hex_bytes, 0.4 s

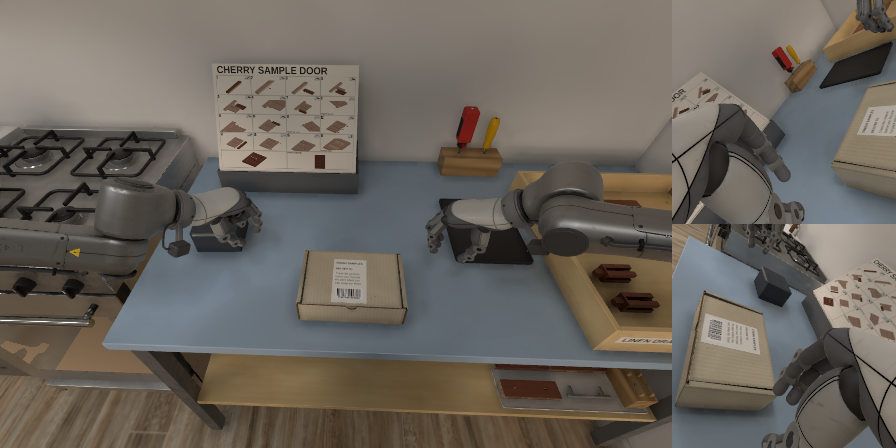R 228 496 422, -7 100 5, -84 -9 54, 38, tips 14 24 134, 25 78 135, 6 78 135, -11 79 132. L -179 481 455, 18 97 19, -66 26 -71, 12, tips 15 -31 134, 16 -71 135, 7 -47 80, -11 -43 71. Base. Camera 669, 0 70 71, 100 0 0

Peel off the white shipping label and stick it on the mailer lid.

800800800800800800A1F80080080080080080080080080080080080080E80D7F9800800800E2B800800800800800800800800800800800800800800800
